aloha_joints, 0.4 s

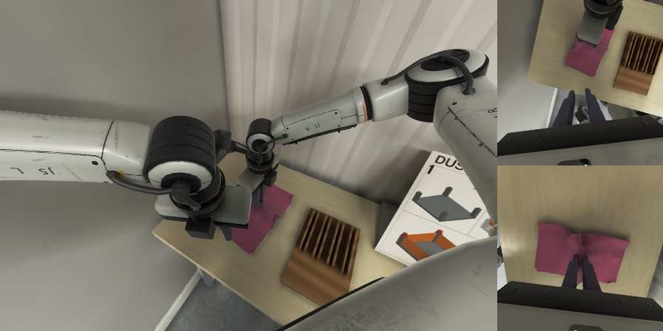R joints 94 36 -119 97 -90 63 28, 463 -189 49, 0 0 -100, 54 -84 0, 11. L joints 104 8 -100 113 -89 74 76, 341 -47 188, 14 -8 -99, -49 -87 0, 26. Torso joints 360. Base. Head -22 46. Camera 145 -30 580, 64 -26 -72, -38 -93 0
[1.823, 0.137, -1.754, 1.977, -1.558, 1.293, 1.327, 0.20, 1.645, 0.632, -2.085, 1.692, -1.569, 1.092, 0.480, 0.08, 0.360, 0.000, 0.000, 0.000, -0.386, 0.802]

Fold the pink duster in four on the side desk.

[1.823, 0.137, -1.754, 1.978, -1.559, 1.293, 1.328, 0.20, 1.756, 0.685, -2.025, 1.753, -1.483, 1.212, 0.363, 0.06, 0.360, 0.000, 0.000, 0.000, -0.389, 0.803]
